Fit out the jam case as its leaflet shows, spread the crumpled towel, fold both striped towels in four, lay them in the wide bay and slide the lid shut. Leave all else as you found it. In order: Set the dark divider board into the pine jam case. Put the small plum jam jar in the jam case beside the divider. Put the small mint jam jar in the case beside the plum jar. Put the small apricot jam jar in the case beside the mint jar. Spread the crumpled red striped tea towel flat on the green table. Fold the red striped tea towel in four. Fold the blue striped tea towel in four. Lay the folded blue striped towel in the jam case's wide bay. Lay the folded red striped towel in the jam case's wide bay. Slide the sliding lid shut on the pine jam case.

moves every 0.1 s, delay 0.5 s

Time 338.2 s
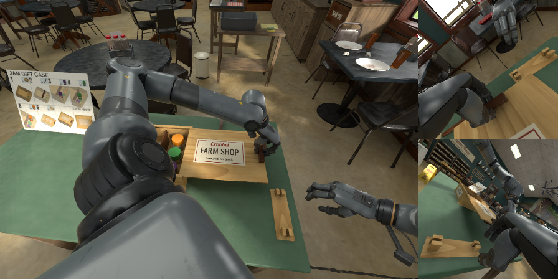C549 R584631300468591528432458560036t517521623i526573625m506573625r487540566e597595188 L549629349484599500402484508016t516470623i525439625m506436624r486457556e447554346 E552548

L488499501
L478499501
R499499500 L473499501
L473499502
L473499502
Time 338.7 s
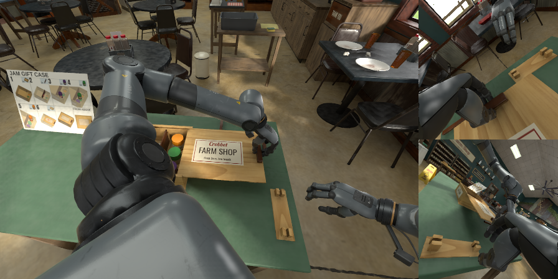C549 R584631300468591528432458560036t517521623i526573625m506573625r487540566e597595188 L547629349484599500402484508016t516470623i525439625m506435624r486457556e446553346 E552548

L473499502
L473499502
L473499502
L473499502
L473499502
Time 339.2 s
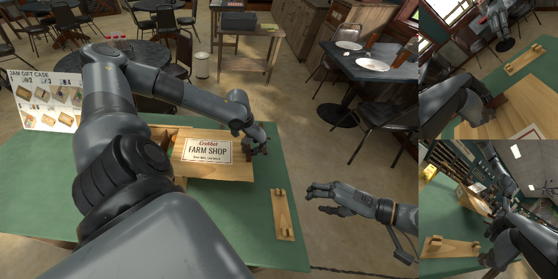C549 R584631300468591528432458560036t517521623i526573625m506573625r487540566e597595188 L536629350485599501401485508016t516469623i525439625m506435624r486457556e439545342 E552548

L475499502
L479499501
L487499501
hold
hold
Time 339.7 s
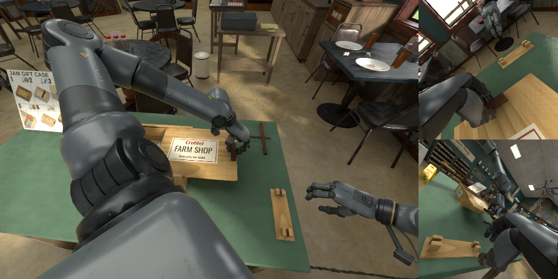C549 R584631300468591528432458560036t517521623i526573625m506573625r487540566e597595188 L521629351485599501402485508016t516469623i525439625m506435624r486457556e431534336 E552548

L500499500500499501500
hold
hold
L489500500500500500500t503475491i499513496m500511496
L478500501t501491498i500505499m500504499
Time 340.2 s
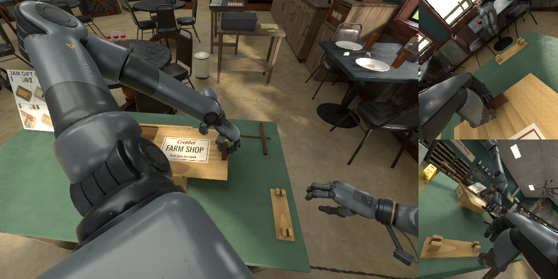C549 R584631300468591528432458560036t517521623i526573625m506573625r487540566e597595188 L514629352484599501402484508016t516469623i525439625m506435624r486457556e429527331 E552548

L472499502t500501500i500499500m500499500
L472498502t500501500i500499500
L472499502t500502500i500498500m500497500
L472500502t500502500i500499500m500497500
L472500503t500506500i500495499m500495500r500501502
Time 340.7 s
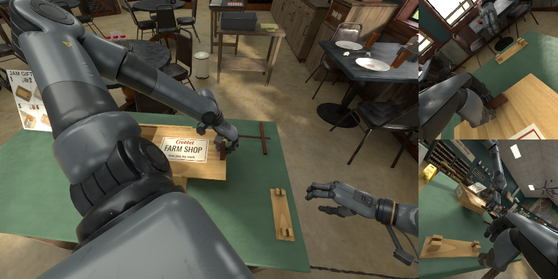C549 R584631300468591528432458560036t517521623i526573625m506573625r487540566e597595188 L511630352485599500401485507016t516469623i525438625m506435624r486457556e428525330 E552548

L472500503t501505500i501495499m500497500r500501505
L472500502t501503500i500496499m500499500r500503507
L472500502i500498499r500502507
L471500503r500501505
L472500503i500501500m500502500r500500503
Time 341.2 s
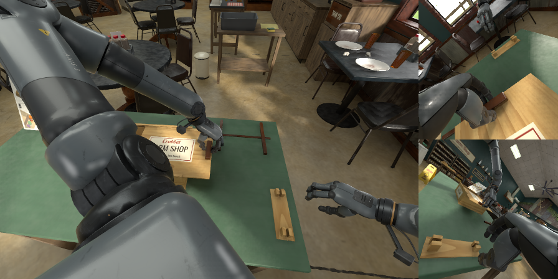C549 R584631300468591528432458560036t517521623i526573625m506573625r487540566e597595188 L496629353485599501401485507022t516472624i525434625m506432624r486457557e426518323 E552548

L475500502
L480500502i500502501r500500501
L488501501m500502500
hold
L499500500
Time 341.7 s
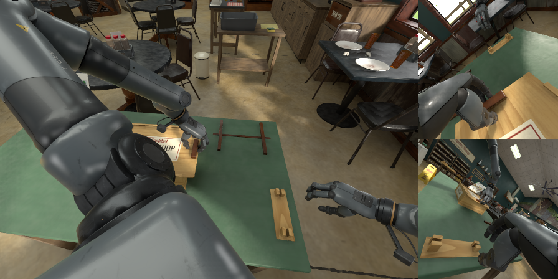C549 R584631300468591528432458560036t517521623i526573625m506573625r487540566e597595188 L481629355485599501401485507030t517476624i526429624m506430624r487460565e422514317 E552548

Lm500501501
hold
hold
L498500500t500499500m500499500
L496501500
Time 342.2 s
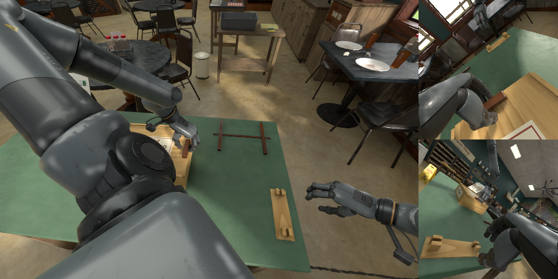C549 R584631300468591528432458560036t517521623i526573625m506573625r487540566e597595188 L474629355485599500401485507028t517476624i526431625m506432624r487460566e420514313 E552548

L495501501
L494500501m500499500
L493500500
L493501500
L493501500
L500500500
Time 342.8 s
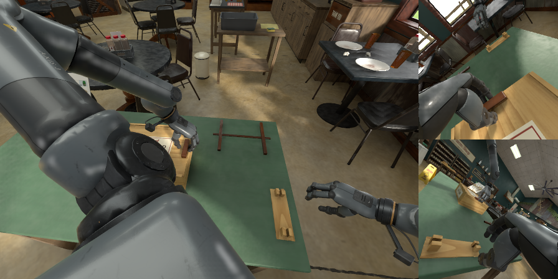C549 R584631300468591528432458560036t517521623i526573625m506573625r487540566e597595188 L473629355485599501401485507028t517476624i526431625m506432625r487460566e420513313 E552548

L502501500i500503499m500503500
hold
Li500502499m500502500
Lm500502500
hold
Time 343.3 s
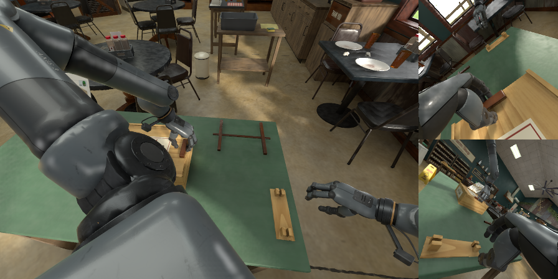C549 R584631300468591528432458560036t517521623i526573625m506573625r487540566e597595188 L470629355485599501401485507030t517475624i526429625m506428625r487460566e419513312 E552548

Lt500503500i500499500m500499500
L501501500i500498500
L503499500i500498500m500498499
L504487500i500498500
L504472500m500498500
L512460498
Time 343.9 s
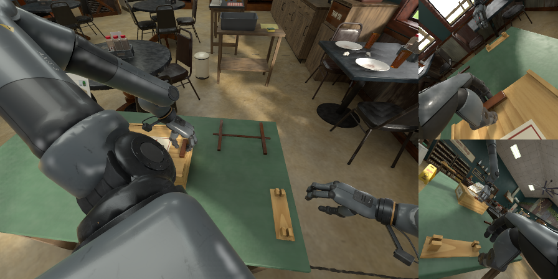C549 R584631300468591528432458560036t517521623i526573625m506573625r487540566e597595188 L471629355485599501401485507028t517475624i526431624m506430625r487460566e419513312 E552548

L523454495
L537458492
L549465490
L555470490
L554472490
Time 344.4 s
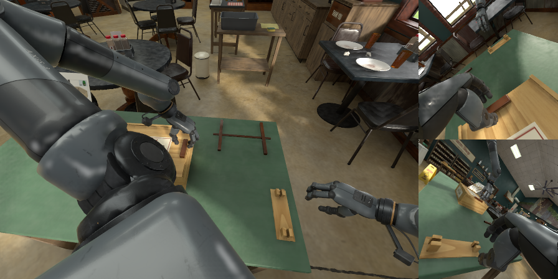C549 R584631300468591528432458560036t517521623i526573625m506573625r487540566e597595188 L473621355485599500401485507034t517478624i526428624m506428624r487460566e419511309 E552548

L547475490
L539479492
L528485494
L518490497
L508495499
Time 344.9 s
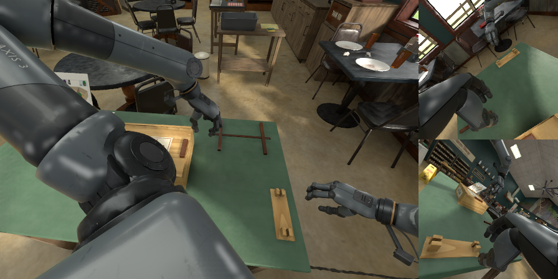C549 R584631300468591528432458560036t517521623i526573625m506573625r487540566e597595188 L496601351484599501402484508034t517478624i526428624m506428624r487460566e420507305 E552548

L502499500
hold
hold
hold
hold
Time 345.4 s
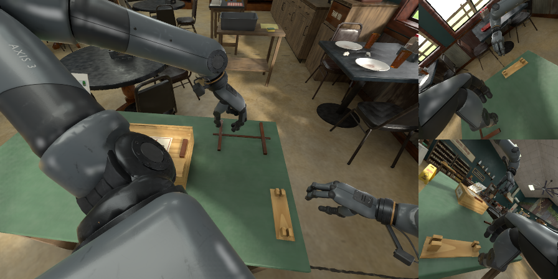C549 R584631300468591528432458560036t517521623i526573625m506573625r487540566e597595188 L512592347484599500402484507034t517478624i526428624m506428624r487460566e423510312 E552548

hold
hold
hold
hold
hold
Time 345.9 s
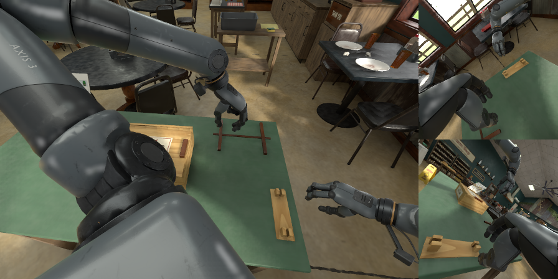C549 R584631300468591528432458560036t517521623i526573625m506573625r487540566e597595188 L513592347485599500401485507034t517478624i526428624m506428624r487460566e423510313 E552548

hold
hold
hold
hold
hold
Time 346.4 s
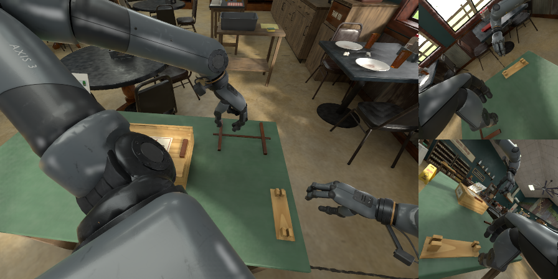C549 R584631300468591528432458560036t517521623i526573625m506573625r487540566e597595188 L513592347485599500401485507034t517478624i526428624m506428624r487460566e423510313 E552548

done
